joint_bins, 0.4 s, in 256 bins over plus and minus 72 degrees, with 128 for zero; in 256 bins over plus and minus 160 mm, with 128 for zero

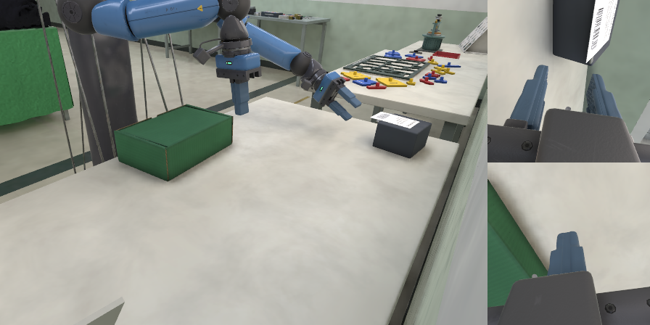R joints -32 3 99 -2 -94 -51, 427 -13 148, 13 3 -99, 98 -14 12, 0. L joints 32 4 62 76 -37 -10, 564 362 80, 88 -15 -45, 42 -18 89, 44. Torso joints 817. Base. Camera 870 -632 408, -50 73 -47, 81 59 4

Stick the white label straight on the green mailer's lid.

128 128 128 128 128 128 0 132 140 105 159 125 106 120 128 128 128 128
